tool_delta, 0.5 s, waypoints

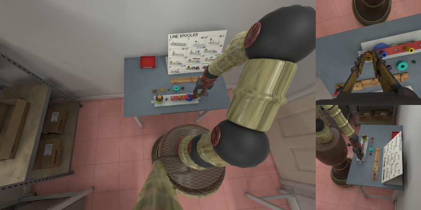R 288 827 401, 0 100 0, -100 0 8, 26. Camera 900, 0 93 36, 100 0 0

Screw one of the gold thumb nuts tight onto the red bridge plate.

R499500500500499635491
